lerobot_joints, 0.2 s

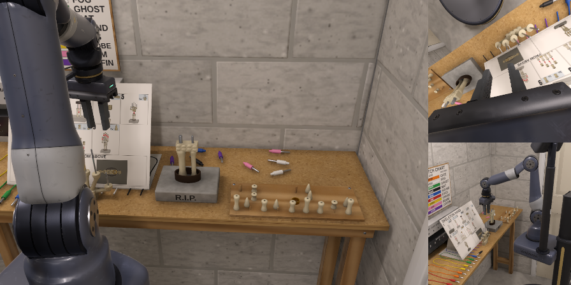R joints -24 16 95 -1 69 -157, 407 148 228, 1 -2 -100, -1 100 -2, 32. Torso joints 508. Base. Camera -329 -404 674, 82 28 -50, 31 -95 -1
{"j1.pos": -23.6, "j2.pos": 16.3, "j3.pos": 94.8, "j4.pos": -1.0, "j5.pos": 68.8, "j6.pos": -156.7, "grip.pos": 29, "t1.pos": 507.7, "forward.pos": 0.0, "left.pos": 0.0, "turn_left.pos": 0.0}

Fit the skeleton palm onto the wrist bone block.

{"j1.pos": -29.6, "j2.pos": 17.3, "j3.pos": 96.0, "j4.pos": -0.5, "j5.pos": 66.8, "j6.pos": -161.8, "grip.pos": 29, "t1.pos": 507.7, "forward.pos": 0.0, "left.pos": 0.3, "turn_left.pos": 0.0}
